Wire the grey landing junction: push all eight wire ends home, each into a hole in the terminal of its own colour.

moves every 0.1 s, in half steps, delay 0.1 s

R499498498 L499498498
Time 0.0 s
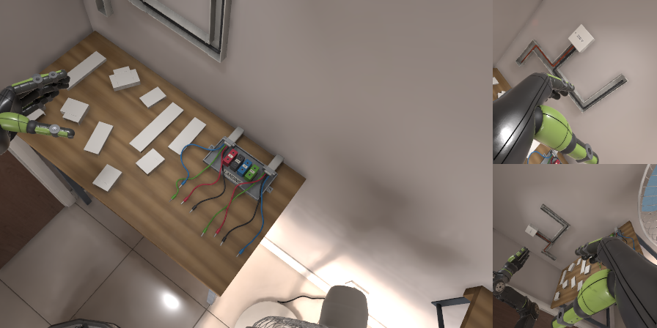C565 R472672215431501572572501569096t515488623i521606624m504606625r487607622l472604602e473720106 L437648341596511527527500404096t515512623i521394624m504394625r487393622l472396602e364706331

Lm500502500
Li498500500m500519499r500511501l500502501
R498498501 Li496500500m500544485r500542494l502524507
Li495500500m502554462r502563467l506554496
Lm502540457r503550448l507560468
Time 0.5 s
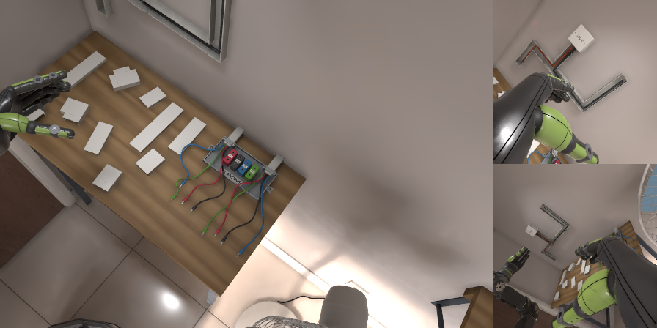C565 R472672215431501572572501569096t515488623i521606624m504606625r487607622l472604602e473720106 L437648341596511527527500404091t515512623i519395624m504417622r487411622l472403606e364706331

Li498500500m502517470l505537455
L498498501l501510465
Lm500501494l500500486
Lm500500495r500499495l500499494
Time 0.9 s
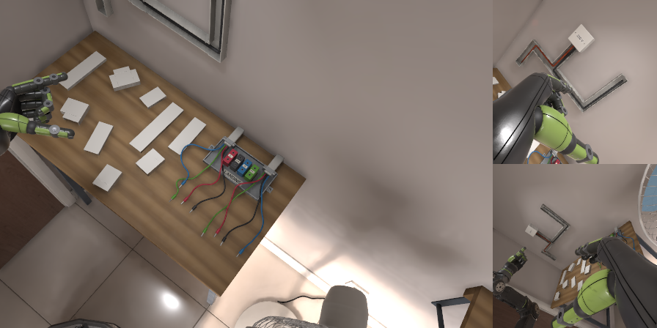C565 R472672215431501572572501569096t515488623i521606624m504606625r487607622l472604602e473720106 L437648341596511527527500404071t515512623i515395624m506457579r490461571l479462566e364706331

R499494498 L497494499
R499480498e500482500 L497480499r500500498e500482500
R498466501e500466500 L499466498r500500499e500466500
R498462501e498464501 L499462498e497462499
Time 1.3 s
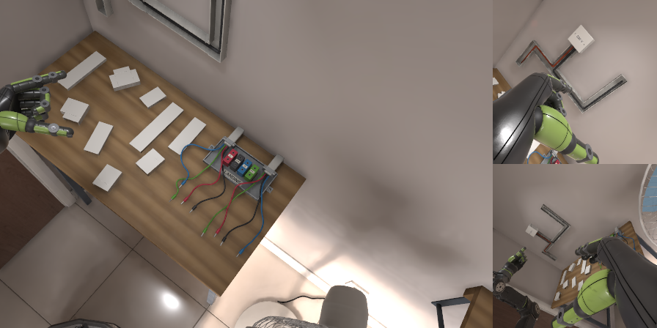C565 R472670215431501572572501569096t515488623i521606624m504606625r487607622l472604602e474718105 L437646341596511527527500404072t515512623i515394624m506457574r490460567l479461560e364704331

R499474498e497474499 L500474500e497474499
R499488498e497488499
Re500498500
hold
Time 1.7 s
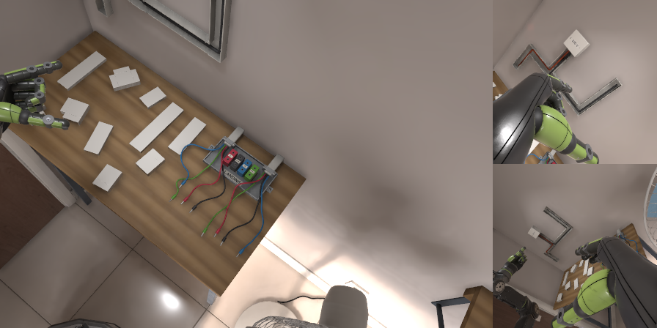C565 R473665215431501572572501569096t515488623i521606624m504606625r487607622l472604602e473712105 L437641341596511527527500404072t515512623i515394624m506457574r490460566l479461560e364698331

L497496499
hold
B501500500
B509498500
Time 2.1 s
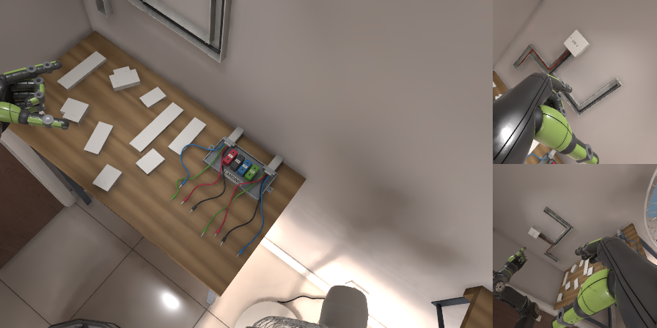C565 R472665215431501572572501569096t515488623i521606624m504606625r487607622l472604602e473712105 L437641341596511527527500404072t515512623i515394624m506457574r490460566l479461560e364698331

B521496500
B535493499
B545491499
B550490499
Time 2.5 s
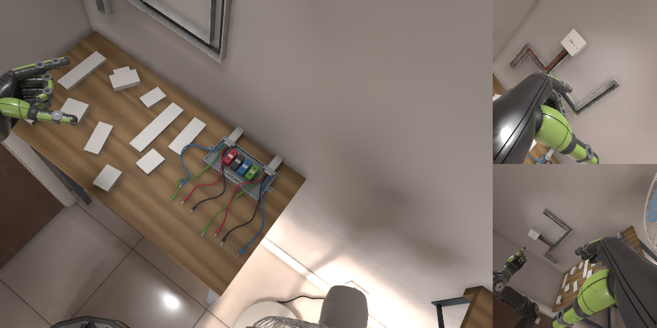C565 R478664218431502572572501569096t515488623i521606624m504606625r487607622l472604602e481712109 L443640344596510527527500404072t515512623i515394624m506457574r490460566l479461560e372698335

B551490499
B547491499
B538492500
B526495500
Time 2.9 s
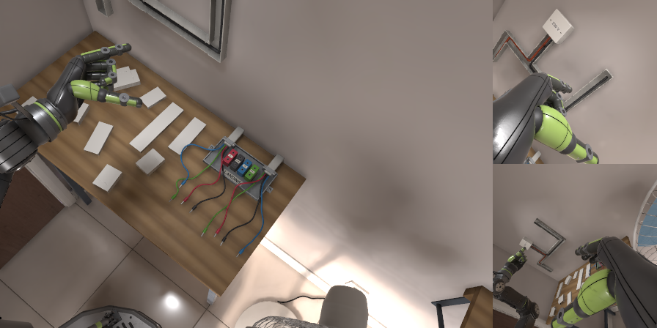C565 R502665229431501573573502569096t515488623i521606624m504606625r487607622l472604602e501712118 L467641355596511526526500404072t515512623i515394624m506457574r490460566l479461560e393698345

B513498500
hold
hold
hold
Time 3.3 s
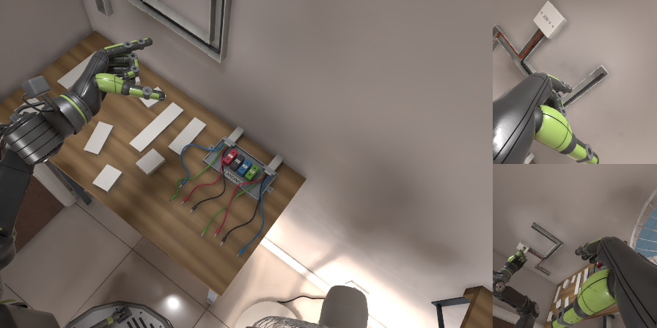C565 R508665231431501572572501569096t515488623i521606624m504606625r487607622l472604602e507713122 L473641357596511526526500404072t515512623i515394624m506457574r490460566l479461560e399698348

hold
hold
hold
hold
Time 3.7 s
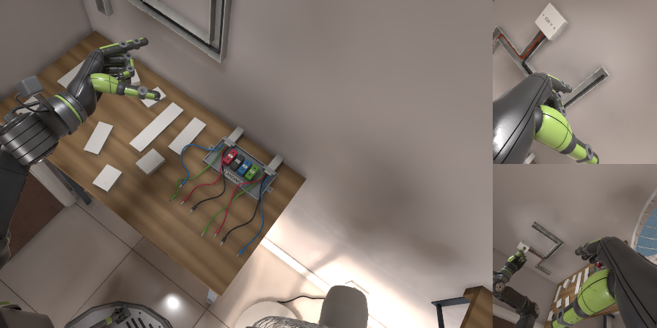C565 R507665231431501573573501569096t515488623i521606624m504606625r487607622l472604602e507712122 L472640357596511526526500404072t515512623i515394624m506457574r490460566l479461560e399698348

hold
L496508498501506502500t500498501i500502501
L499520498503514505500t500488501i500511501
L500532500504522510500t500488501i500512501
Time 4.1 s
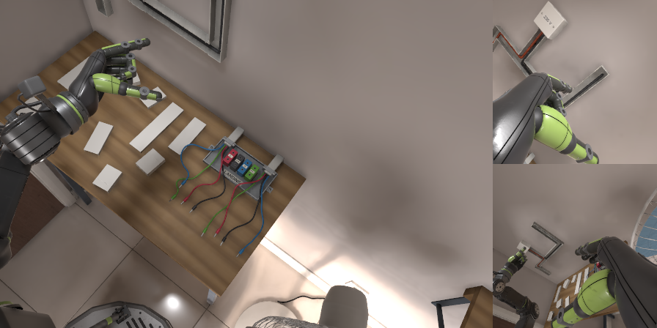C565 R507665231431501572573501569096t515488623i521606624m504606625r487607622l472604602e507712122 L472641357596511524525500403071t515512623i515395624m506457574r490460566l479461560e398699348

L501544497506530513500t500487501i500512498
L501548494507532515500i500512488
L501548494508532514500t500497498i501514483e436528483
L502550496508534514500t500494493i501511486
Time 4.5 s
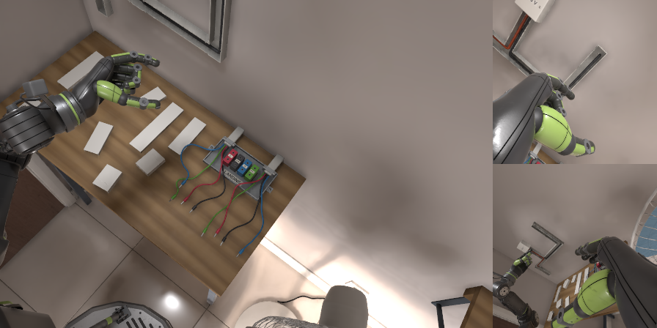C565 R507665231431501572573501569096t515488623i521606624m504606625r487607622l472604602e507712122 L473652356598521502501506400045t515496625i516417618m506457574r490460566l479461560e383708345

L502550496508534514500t500490485i501510494
L504550495509532515500t501490484i501510499
L504550495509532515500t500490488i501512500
L504550495511532514500t501490495i501505500
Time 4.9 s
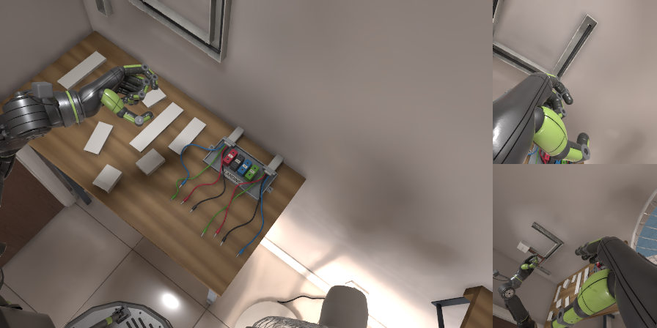C565 R507665231431501572573501569096t515488623i521606624m504606625r487607622l472604602e507712122 L473663354594530482478511403028t516486612i517429608m506457574r490460566l479461560e376712342

L504550495510532513500t501490498i500505499
L506552494511532514500t501490500
L506552494513532513500t501493500i500502500
L506552494513530513500t500500499i501503499
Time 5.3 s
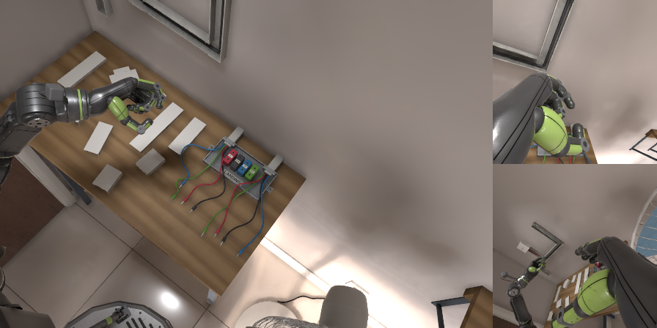C565 R507665231431501572573501569096t515488623i521606624m504606625r487607622l472604602e507712122 L474675353583541463454514412012t517474607i518436608m506457574r490460566l479461560e372716339

L506550494513530513500t500493496i502512495m500500498r500499498l500500498
L505552492513532513500t500498500i500501500m500500501r500499500l501500500
L505552492515532512500t500499500i499499500m500500501
L505552492515530512500t500502502i499494503r500500501l500500501
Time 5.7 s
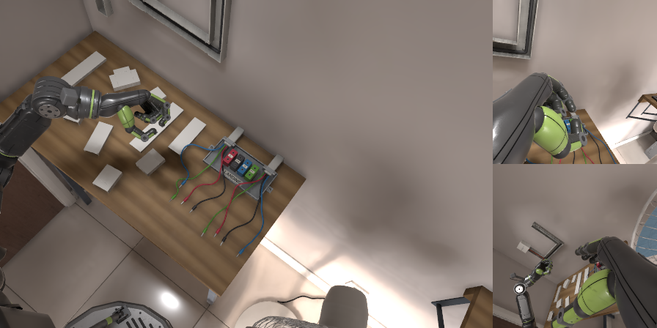C565 R507665231431501573573501569096t515488623i521606624m504606625r487607622l472604602e507712122 L475687351569553450434517427002t517468605i519443605m506457573r490459565l479461559e373719338

L505550492516530514500t500501501
L507552493517530513500
L507552493516530511500i500499500
L506552491516530511500
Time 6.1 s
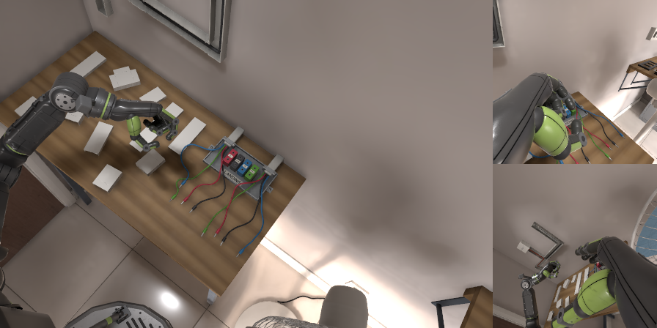C565 R507665231431501573573501569096t515488623i521606624m504606625r487607622l472604602e507712122 L475699349550565443417517447007t517469607i518438608m506457574r490459566l479461560e377720338

L506552491518530510500
L506552491518530510500
L506552491518528510500
L506552491518528510500
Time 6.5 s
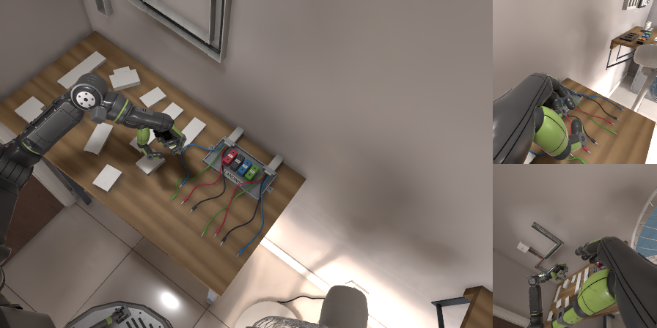C565 R507665231431501573573501569096t515488623i521606624m504606625r487607622l472604602e507712122 L476712347531575442406515469007t517469607i518437608m506457574r490459566l479461560e383721339

L508552490518528510500
L507552489521528511500
L507552489520528509500
L508552490520528509500
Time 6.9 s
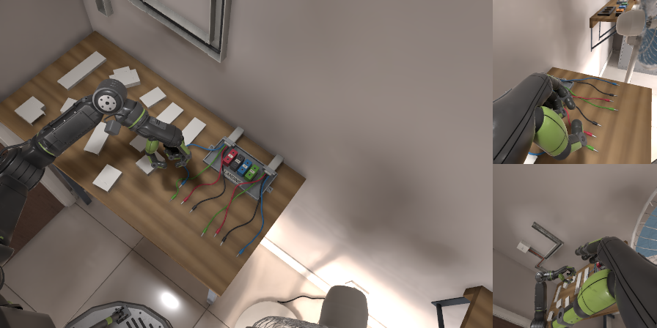C565 R507665231431501573573501569096t515488623i521606624m504606625r487607622l472604602e507712122 L477724345513585449401510493007t517469607i518437608m506457574r490459566l479461560e389722340

L507552489520528509500
L507552489520528509500
L507552489520528509500
L507550489520528506500
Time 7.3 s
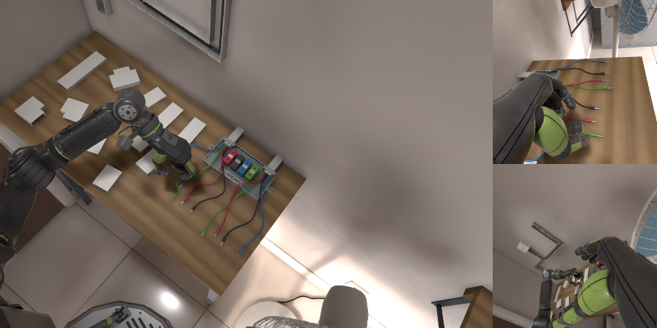C565 R507665231431501573573501569096t515488623i521606624m504606625r487607622l472604602e507712122 L479737343497592461401503515007t517469607i518437608m506457574r490459566l479461560e395723339

L507548489518528503500
L507546489517528497500
L507538489515526493500
L504528491510520494500
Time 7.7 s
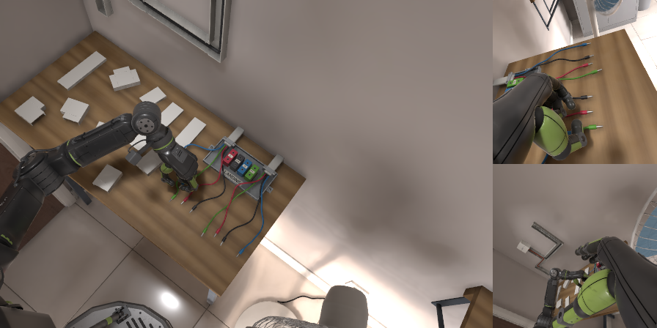C565 R507665231431501573573501569096t515488623i521606624m504606625r487607622l472604602e507712122 L480748342488596476407498537007t517469607i518437608m506457574r490459566l479461560e399725338

L503516493505514497500
L501506497
L499500498
hold
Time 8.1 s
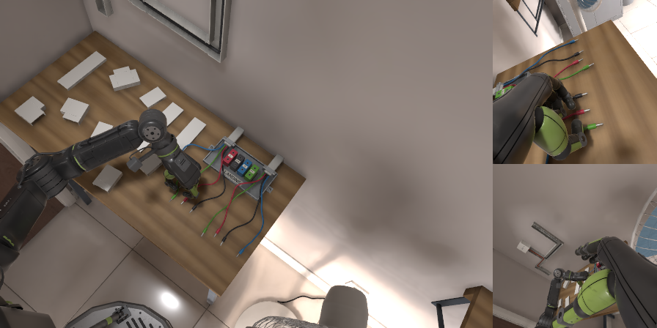C565 R507665231431501573573501569096t515488623i521606624m504606625r487607622l472604602e507712122 L481753341488598482412498547007t517469607i518437608m506457574r490459566l479461560e401727338

hold
hold
hold
L497496499
hold
L497496499
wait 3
Le489486509
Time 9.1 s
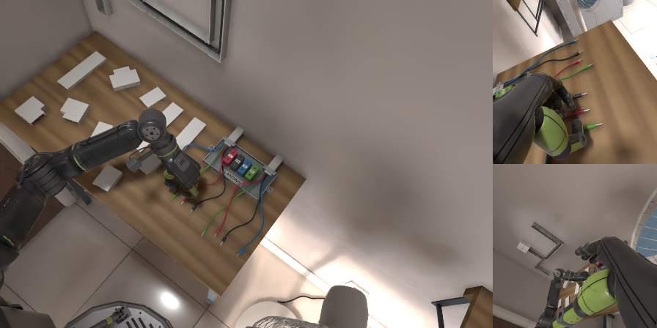C565 R507665231431501572573501569096t515488623i521606624m504606625r487607622l472604602e507712122 L481753341488598482412498547007t517469607i518437608m506457574r490459566l479461560e400727338

L499498498e483470518
L499498498501500497500e481464519
Le483464518
Le485462518
